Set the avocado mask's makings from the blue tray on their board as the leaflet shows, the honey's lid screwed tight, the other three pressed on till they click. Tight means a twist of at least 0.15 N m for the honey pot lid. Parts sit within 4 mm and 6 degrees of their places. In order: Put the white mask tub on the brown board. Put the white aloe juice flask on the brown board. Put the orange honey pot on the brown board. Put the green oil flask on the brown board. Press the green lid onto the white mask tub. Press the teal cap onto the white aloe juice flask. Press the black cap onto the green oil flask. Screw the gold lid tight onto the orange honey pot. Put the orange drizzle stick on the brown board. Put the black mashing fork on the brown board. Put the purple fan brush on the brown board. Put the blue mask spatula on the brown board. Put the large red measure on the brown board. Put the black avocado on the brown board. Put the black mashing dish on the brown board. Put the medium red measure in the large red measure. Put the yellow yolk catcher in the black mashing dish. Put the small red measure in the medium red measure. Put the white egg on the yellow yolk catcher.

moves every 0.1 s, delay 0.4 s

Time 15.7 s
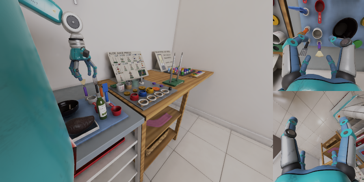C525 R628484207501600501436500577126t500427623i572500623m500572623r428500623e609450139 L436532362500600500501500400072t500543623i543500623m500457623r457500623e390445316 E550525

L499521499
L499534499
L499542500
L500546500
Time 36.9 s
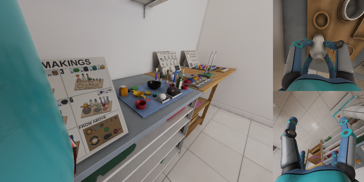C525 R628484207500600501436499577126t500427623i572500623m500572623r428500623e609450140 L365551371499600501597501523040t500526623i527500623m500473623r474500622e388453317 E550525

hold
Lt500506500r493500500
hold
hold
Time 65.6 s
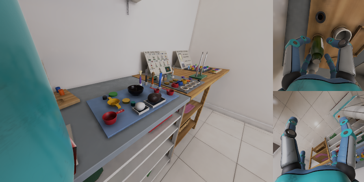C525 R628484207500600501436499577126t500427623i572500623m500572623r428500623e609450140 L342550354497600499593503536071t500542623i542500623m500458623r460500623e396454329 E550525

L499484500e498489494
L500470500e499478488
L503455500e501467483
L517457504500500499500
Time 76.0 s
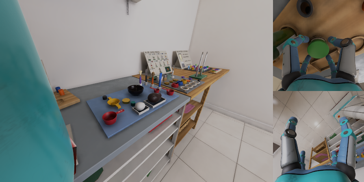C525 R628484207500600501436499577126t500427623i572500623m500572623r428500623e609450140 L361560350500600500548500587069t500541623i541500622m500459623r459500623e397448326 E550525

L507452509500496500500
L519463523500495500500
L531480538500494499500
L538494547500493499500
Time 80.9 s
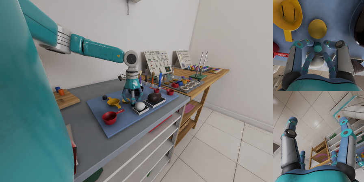C525 R628484207500600501436499577126t500427623i572500623m500572623r428500623e609450139 L495566357499600499489500599039t500526623i526500623m500474623r474500623e427493348 E550525

hold
Lt500496500i495500500m500505500r505500500
Lt500488500i487500500m500513500r513500500
Lt500488500
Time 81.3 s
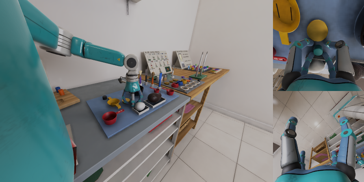C525 R628484207500600501436499577126t500427623i572500623m500572623r428500623e609450139 L495568357499600500489500599039t500526623i527500623m500474623r474500623e427494348 E550525

Lt500493500i493500499m500507499r507500499
Lt500490494i484500491m500516491r516500491
Lt500478485i468500477m500533476r532500477
Lt500471477i460500464m500540463r540500464
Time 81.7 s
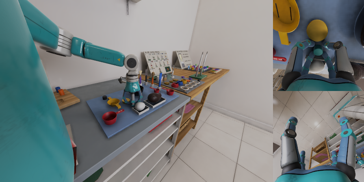C525 R628484207500600501436499577126t500427623i572500623m500572623r428500623e609450139 L495568357499600500489500599022t500517623i518500624m500482624r482500624e427494348 E550525

Lt500470476i460500462m500541461r541500462
L499496499i460500462m500541461r541500462
L499486499
L497475500r541500461e495484502
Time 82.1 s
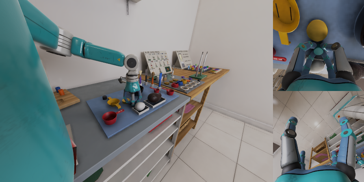C525 R628484207500600501436499577126t500427623i572500623m500572623r428500623e609450139 L495568357499600500489500599018t500515622i516500622m500484623r484500622e427494348 E550525

L485467501m500541460e484472500
L469465502
L452473503
L441482503
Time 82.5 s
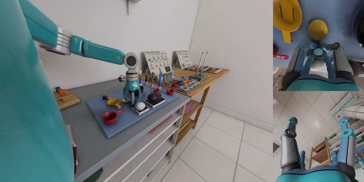C525 R628484207500600501436499577126t500427623i572500623m500572623r428500623e609450139 L495563357499600500489500599018t500515622i515500622m500484622r484500622e426491348 E550525

L437487503500501500500
L437487504
L437488504
L437488504
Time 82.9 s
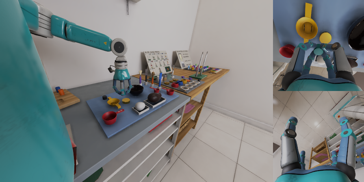C525 R628484207500600501436499577126t500427623i572500623m500572623r428500623e609450140 L476552359499600500489500599018t500515622i515500622m500484622r484500622e411472343 E550525

L438488504
L438487505
L437487505e497472477
L437488505
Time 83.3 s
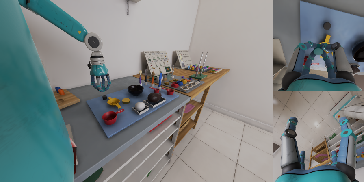C525 R628484207500600501436499577126t500427623i572500623m500572623r428500623e609450140 L449547360499600500490500599018t500515622i515500622m500484622r484500622e403446331 E550525

L436488505500501500500
L436488504
L438488504
L437488504
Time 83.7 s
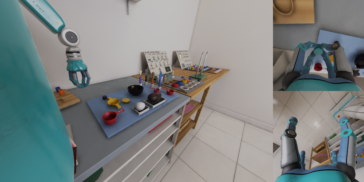C525 R628484207500600501436499577126t500427623i572500623m500572623r428500623e609450140 L422543362500600500489500599018t500515622i515500622m500484622r484500622e403433321 E550525

L436488504
L437488504
L439488504
L443489504501501500500e489514499
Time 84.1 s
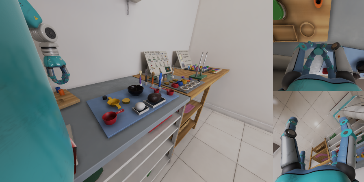C525 R628484207500600501436499577126t500427623i572500623m500572623r428500623e609450140 L395538364500600500490500599018t500515622i515500622m500484622r484500622e399431315 E550525

L454491503e491514501
L467493502
L482495501
hold
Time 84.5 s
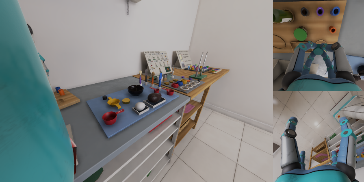C525 R628484207500600501436499577126t500427623i572500623m500572623r428500623e609450139 L369533366500600500490500600018t500515622i515500622m500484622r484500622e394436314 E550525

hold
B499500500
B491500500
B477500501
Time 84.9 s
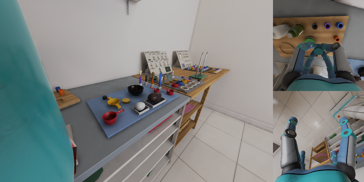C525 R628484207500600501436499577126t500427623i572500623m500572623r428500623e609450140 L360532366500600500491500600018t500515622i515500622m500484622r485500622e393439315 E550525

B463500502
B453500502
B447500503
B446500504
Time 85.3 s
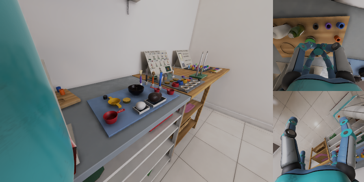C525 R628484207500600500436500577126t500427623i572500623m500572623r428500623e608450139 L360531366499600500491500600018t500515622i515500622m500484622r485500622e392438314 E550525

B452500504
B462500504
B476500504
hold
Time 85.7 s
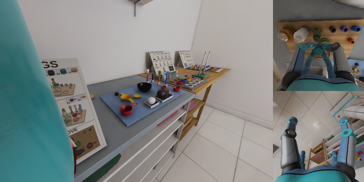C525 R628484207500600501436499577126t500427623i572500623m500572623r428500623e609450140 L360532366500600500491500600018t500515622i515500622m500484622r485500622e393439315 E550525

hold
hold
hold
hold
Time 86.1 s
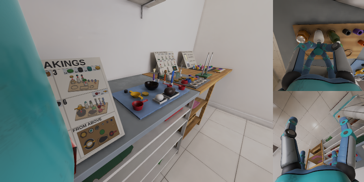C525 R628484207501600501436500577126t500427623i572500623m500572623r428500623e610450140 L360532366500600501491499600018t500515622i515500622m500484622r485500622e393439315 E550525

hold
hold
hold
hold
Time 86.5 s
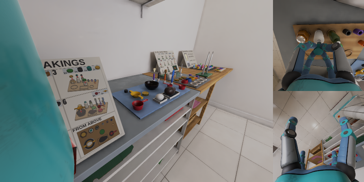C525 R628484207500600501436499577126t500427623i572500623m500572623r428500623e610450140 L360532366500600500491500600018t500515622i515500622m500484622r485500622e393439315 E550525

hold
R500499500 L501506500499500500500
L501513501498500500500
L500517501498500499500
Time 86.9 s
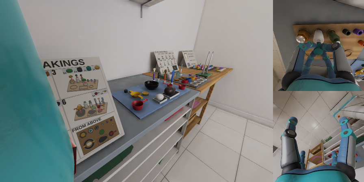C525 R628484207500600501436499577126t500427623i572500623m500572623r428500623e609450140 L360532366500600500491500600018t500515622i515500622m500484622r485500622e393439315 E550525

L500516500498500499500
L500512499
L500508500
L499507500
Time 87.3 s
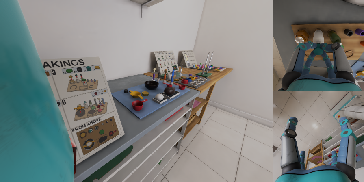C525 R628484207500600501436499577126t500427623i572500623m500572623r428500623e609450139 L360537367501600498491502600018t500515622i515500622m500484622r485500622e393442318 E550525

L499506500
L500506500i460499463r541499461
L500509500
hold
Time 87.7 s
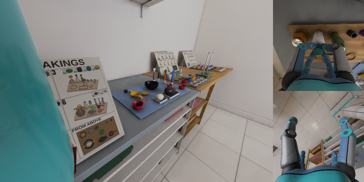C525 R628484207500600501436499577126t500427623i572500623m500572623r428500623e609450140 L360541367501600497491503600018t500515621i515500622m500484622r484500622e394445321 E550525

hold
L500503500
L500499500
L500499500i460500462m500541461
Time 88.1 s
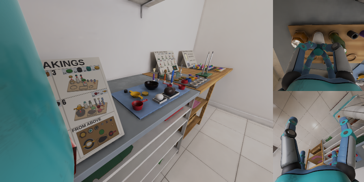C525 R628485207500600501436499577126t500427623i572500623m500572623r428500623e609450140 L360542367500600498490502600018t500515621i515500622m500484622r484500622e393445322 E550525

hold
hold
Lt500484490i475500484m500526484r525500484
Lt500499500i499500500m500501500r501500500
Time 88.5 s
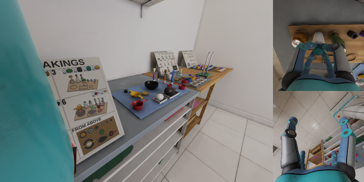C525 R628484207500600501436499577126t500427623i572500623m500572623r428500623e609450140 L360542367501600497491503600018t500515621i515500622m500484622r485500622e394445321 E550525

Lt500501500i501500500m500499500r499500500
Lt500502500i502500500m500498500r498500500
Lt500503499i503500499m500497499r497500499
Lt500508500i508500500m500492500r491500500
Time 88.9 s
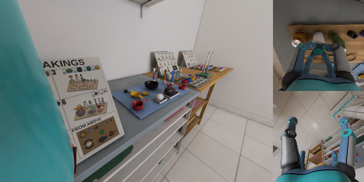C525 R628484207500600501436499577126t500427623i572500623m500572623r428500623e609450140 L360541367501600497491503600019t500516622i516500622m500483623r484500623e394445321 E550525

Lt500511501i511500500m500490500r489500500
Lt500508502i508500501r492500501
Lt500504501m500496500
hold
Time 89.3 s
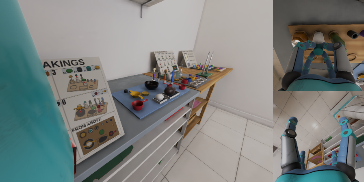C525 R628484207500600501436499577126t500427623i572500623m500572623r428500623e609450140 L360542367501600497491503600028t500520621i520500622m500479623r479500622e394445321 E550525

L500492500
L500480499i501500500
L509474501500499500500
L526476504500498500500
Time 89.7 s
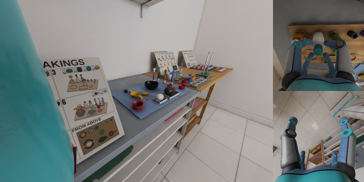C525 R628484207500600501436499577126t500427623i572500623m500572623r428500623e609450140 L360542367501600497491503600043t500528623i528500623m500472623r472500623e394445321 E550525

L544487507500497500500
L555500509500497501500
L560510510500497500500
L562513510501497500500
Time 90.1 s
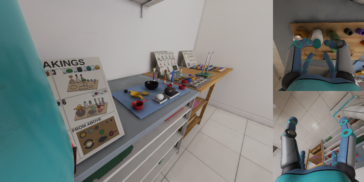C525 R628484207500600501436500577126t500427623i572500623m500572623r428500623e609450140 L365534368501600497489503599043t500528623i529500623m500472623r472500623e394439317 E550525

L562513510501497500500e506505511
L562512510500497500500
L562512511500497499500
L561513510500497499500
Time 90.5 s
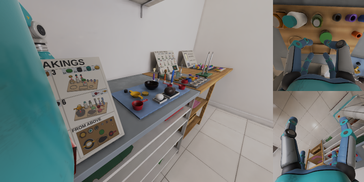C525 R628484207500600501436500577126t500427623i572500623m500572623r428500623e609450139 L390536372500600498485502599043t500528623i529500623m500472623r472500623e398435318 E550525

L562513510501497500500
L561512510501497500500
L561512510500497500500
L561512510500497500500
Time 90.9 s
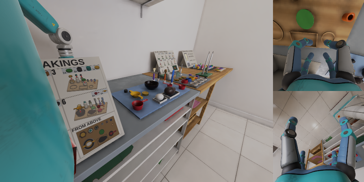C525 R628484207500600501436499577126t500427623i572500623m500572623r428500623e609450140 L417542376500600498481502598043t500528623i529500623m500472623r472500623e400441326 E550525

L560512510501497500500
L559512510501497500500
L552510508501497500500e525533521
L540507506
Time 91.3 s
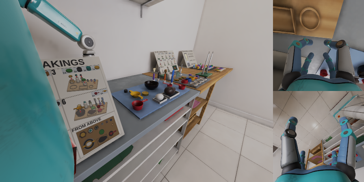C525 R628484207500600501436499577126t500427623i572500623m500572623r428500623e609450139 L443549381499600499478501597043t500528623i529500623m500472623r472500623e404455336 E550525

L524503504
L509501501500499499500
L501499500
hold
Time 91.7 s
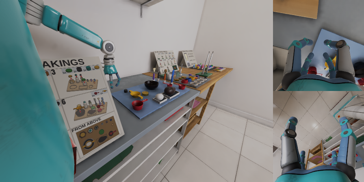C525 R628484207500600501436499577126t500427623i572500623m500572623r428500623e609450139 L465553385499600500474500597043t500528623i529500623m500472623r472500623e414470345 E550525

hold
hold
hold
L499498499
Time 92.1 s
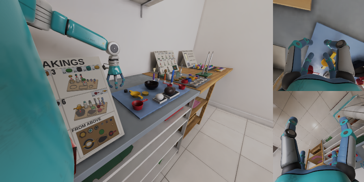C525 R628484207500600501436499577126t500427623i572500623m500572623r428500623e609450140 L468554385500600500473500596043t500528623i529500623m500472623r472500623e415471346 E550525

L498498499
hold
hold
hold
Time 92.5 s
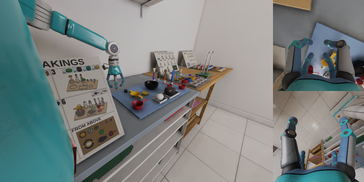C525 R628484207500600501436499577126t500427623i572500623m500572623r428500623e609450140 L468554385500600500473500596043t500528623i529500623m500472623r472500623e415471346 E550525

B504500500
B516500500
B530500501
B538501504
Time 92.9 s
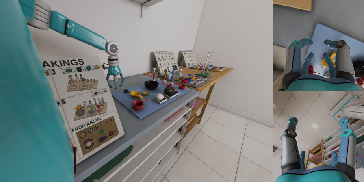C525 R628484207500600501436499577126t500427623i572500623m500572623r428500623e609450140 L468554385500600500473500596043t500528623i529500623m500472623r472500623e415471345 E550525

B537501505
B527501505
L497497497
hold
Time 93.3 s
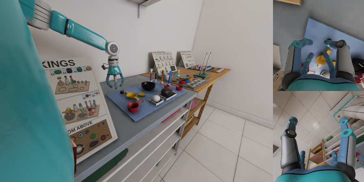C525 R628484207500600501436499577126t500427623i572500623m500572623r428500623e609450139 L468554385500600500473500596043t500528623i529500623m500472623r472500623e415471345 E550525

hold
hold
hold
hold
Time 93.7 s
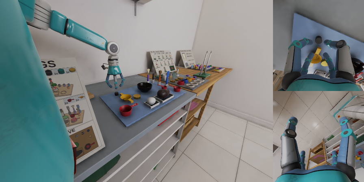C525 R628484207500600501436499577126t500427623i572500623m500572623r428500623e609450140 L468554385500600500473500596043t500528623i529500623m500472623r472500623e415471345 E550525

hold
hold
hold
L500509501 B500500500
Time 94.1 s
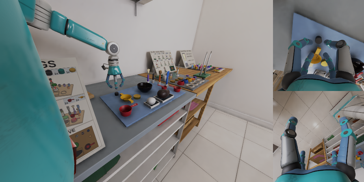C525 R628484207500600501436499577126t500427623i572500623m500572623r428500623e609450140 L468554385500600500473500596043t500528623i529500623m500472623r472500623e415471345 E550525

L499520501
L499525501500500501500
L499523501
L500518500
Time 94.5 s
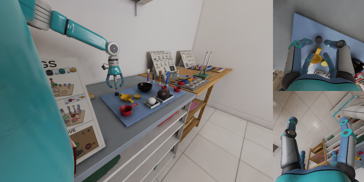C525 R628484207500600501436499577126t500427623i572500623m500572623r428500623e609450140 L468556385500600500473500596043t500528623i529500623m500472623r472500623e415472346 E550525

L500511500
L499505500
hold
hold
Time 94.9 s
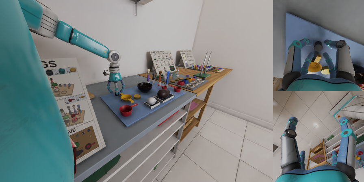C525 R628484207500600501436499577126t500427623i572500623m500572623r428500623e609450140 L468566386499600500473500596043t500528623i529500623m500472623r472500623e418478347 E550525

hold
hold
L500498500
L501497500
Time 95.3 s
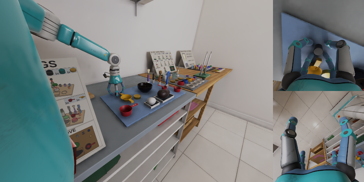C525 R628484207500600501436499577126t500427623i572500623m500572623r428500623e609450140 L468568386499600500473500596043t500528623i529500623m500472623r472500623e418479347 E550525

hold
L501498500
hold
hold
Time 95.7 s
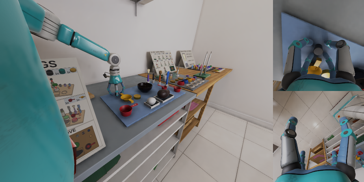C525 R628484207500600501436499577126t500427623i572500623m500572623r428500623e609450140 L468568386499600500473500596043t500528623i529500623m500472623r472500623e418479347 E550525

Lt500496500i496500500m500504500r504500500
Lt500488500i488500500m500511500r512500500
Lm500511500r512500500
Lt500488500i488500500m500512500r513500500
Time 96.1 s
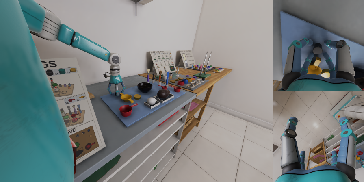C525 R628484207500600501436499577126t500427623i572500623m500572623r428500623e609450140 L468568386499600500473500596043t500528623i529500623m500472623r472500623e418479347 E550525

Lt500496499i494500498m500506498r507500498
Lt500484491i477500486m500523486r523500486
Lt500474480i463500469m500537469r536500469
Lt500470476i460500463m500540463r539500462
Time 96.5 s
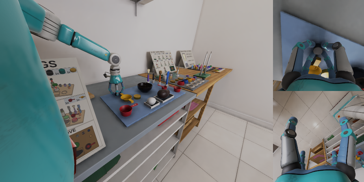C525 R628484207500600501436499577126t500427623i572500623m500572623r428500623e609450140 L468568386499600500473500596023t500517624i519500624m500481624r482500624e418479347 E550525

Lt500471476i460500463r539500462
Lm500540464r539500463
L499496500
L499486500m500540463
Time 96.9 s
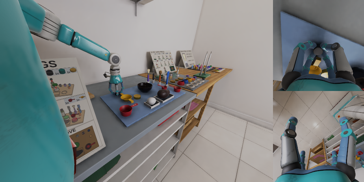C525 R628484207500600501436499577126t500427623i572500623m500572623r428500623e609450140 L468568386499600500473500596018t500515622i516500622m500483622r485500622e418479347 E550525

L496474499
L482467496
L464466494
L448472491
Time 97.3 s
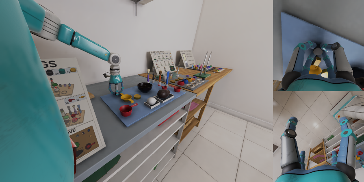C525 R628484207500600501436500577126t500427623i572500623m500572623r428500623e609450139 L468566386499600500473500596018t500514621i516500622m500483622r485500622e418478347 E550525

L440480490
L436484490
L436485490
L436485489
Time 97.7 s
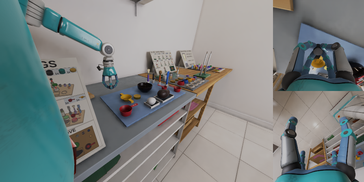C525 R628484207500600501436499577126t500427623i572500623m500572623r428500623e609450140 L454553384499600500473500596018t500514621i516500622m500483622r485500622e408464341 E550525

L436484489
L436484490
L436485490e493482481
L436485490
